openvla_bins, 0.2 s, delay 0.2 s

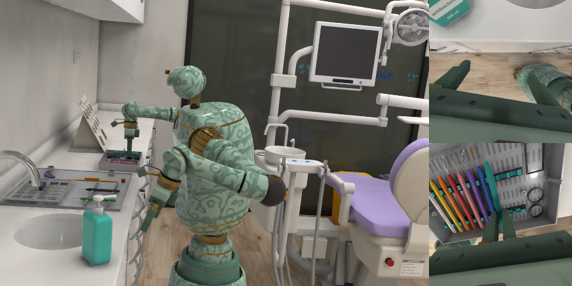R -425 43 2363, -7 98 19, -9 -20 98, 9. L -192 231 1416, -42 88 22, 13 -18 97, 110. Base. Camera 600, 9 -98 -19

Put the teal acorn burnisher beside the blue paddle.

128 128 128 128 127 128 0 128 128 128 128 128 128 255 128 128 128
